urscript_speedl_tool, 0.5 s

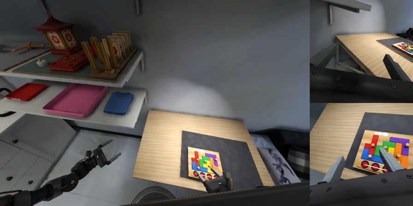R 289 711 140, -19 64 74, 97 0 25, 80. L -269 723 284, 75 7 66, 66 3 -75, 110. Base. Camera 882, 0 72 70, 100 0 0

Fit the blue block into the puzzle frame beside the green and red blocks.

halt
